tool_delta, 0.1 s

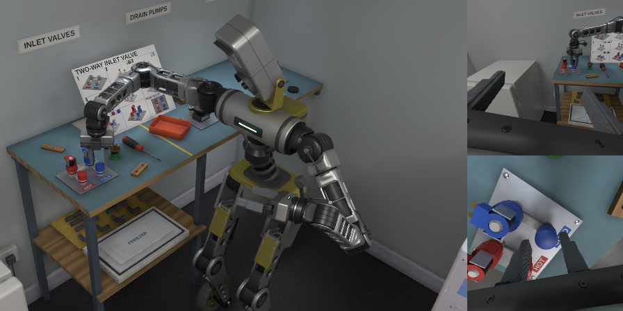R -394 1088 1488, -1 100 0, 100 1 9, 41. L 114 851 1053, -91 7 40, 40 34 85, 110. Base. Camera 1154, 5 57 82, 100 -8 0

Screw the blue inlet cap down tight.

R500501466508500473519 L500500500 B500500500
